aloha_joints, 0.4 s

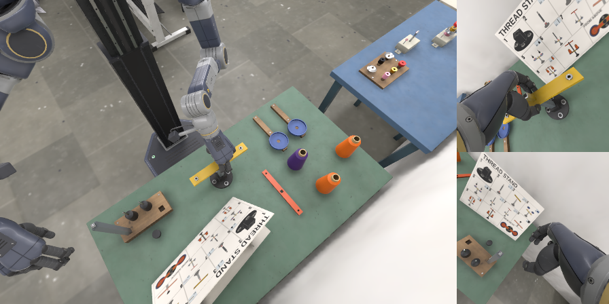R joints 87 61 -64 98 71 -81 -15, 449 -422 353, 0 0 -100, 97 25 0, 48, tips 15 15 124, 24 78 125, 7 78 125, -10 40 66, -22 39 60. L joints 12 14 -53 97 -12 -79 42, 453 21 170, -1 0 -100, -100 1 1, 27, tips 14 -26 124, 24 -69 125, 6 -69 125, -10 -43 56, -22 -42 51. Torso joints 692. Base. Camera 699 -112 900, -33 23 -92, 61 79 -1
[0.202, 0.253, -0.927, 1.697, -0.217, -1.372, 0.740, 0.28, 0.014, -0.026, 0.124, 0.024, -0.069, 0.125, 0.006, -0.069, 0.125, -0.010, -0.043, 0.056, -0.022, -0.042, 0.051, 1.514, 1.058, -1.111, 1.710, 1.246, -1.416, -0.269, 0.50, 0.015, 0.015, 0.124, 0.024, 0.078, 0.125, 0.007, 0.078, 0.125, -0.010, 0.040, 0.066, -0.022, 0.039, 0.060, 0.692, 0.000, 0.000, 0.000]

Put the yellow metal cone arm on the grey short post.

[0.202, 0.252, -0.927, 1.694, -0.216, -1.372, 0.740, 0.39, 0.014, -0.021, 0.124, 0.024, -0.074, 0.125, 0.006, -0.074, 0.125, -0.010, -0.043, 0.056, -0.021, -0.042, 0.051, 1.514, 1.058, -1.111, 1.710, 1.246, -1.417, -0.269, 0.50, 0.015, 0.016, 0.124, 0.024, 0.078, 0.126, 0.007, 0.078, 0.125, -0.010, 0.041, 0.066, -0.021, 0.039, 0.060, 0.692, 0.000, 0.000, 0.000]
